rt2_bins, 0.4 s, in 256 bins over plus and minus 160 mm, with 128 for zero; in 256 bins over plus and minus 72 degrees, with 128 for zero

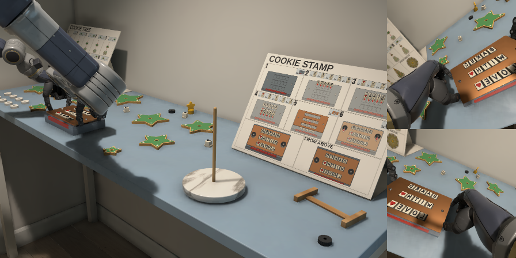R 447 88 44, 2 34 -94, 100 0 2, 31, tips 15 15 124, 15 79 126, 6 43 74, -10 40 66, -22 39 60. L 445 293 45, 2 -10 -100, -100 -1 -2, 32, tips 15 -14 125, 15 -79 126, 6 -44 74, -10 -40 66, -22 -39 60. Base. Camera -188 -1053 473, 65 68 -34, 72 -69 0

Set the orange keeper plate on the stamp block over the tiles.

0 128 123 128 128 128 128 170 128 127 128 128 127 127 128 128 128 128 128 128 128 128 128 128 133 127 128 128 128 174 128 128 127 128 128 128 128 128 128 128 128 128 128 128 128 128 128 128
